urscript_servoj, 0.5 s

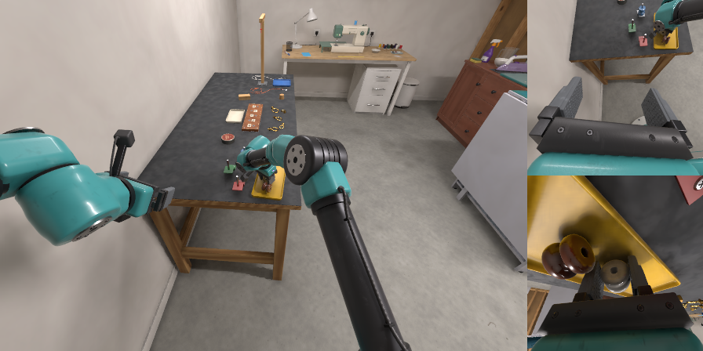R joints -16 66 71 -43 50 93, 799 -73 24, 17 -18 -97, 74 67 1, 39. L joints -10 -11 131 113 -20 35, 416 225 363, 79 -3 -61, -25 -93 -27, 94. Camera 54 -6 708, 74 -5 -67, -7 -100 0
servoj([-0.2762, 1.1563, 1.2373, -0.7547, 0.8739, 1.6171]) # right
rq_move(148) # right
servoj([-0.1802, -0.1980, 2.2933, 1.9672, -0.3566, 0.6081]) # left
rq_move(0) # left

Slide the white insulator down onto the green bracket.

servoj([-0.2788, 1.0906, 1.2531, -0.6365, 0.8193, 1.6120]) # right
rq_move(255) # right
